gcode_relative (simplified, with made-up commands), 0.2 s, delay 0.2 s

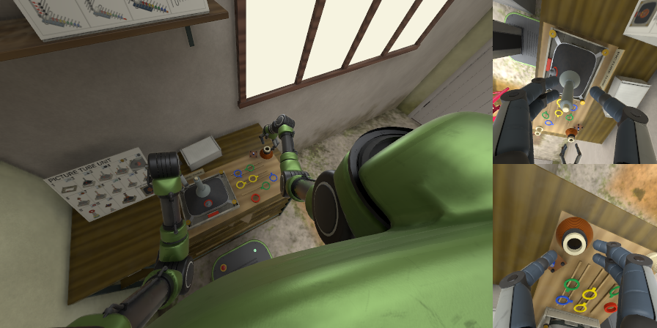R 618 -435 908, 0 0 -100, -87 -49 0, 53, tips 0 -36 146, 12 35 146, -12 34 147. L 485 85 1106, 0 -1 -100, 98 20 0, 46, tips 0 31 145, 12 -31 147, -12 -31 146. Base. Camera 96 -32 1729, 47 -23 -85, -43 -90 0

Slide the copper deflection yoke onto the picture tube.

T1 G91 G1 X0.1 Y0.2 Z-0.5 A0.0 B0.0 C0.0 S53.7
T2 G91 G1 X0.0 Y0.0 Z0.0 A0.0 B0.0 C0.0 S45.7
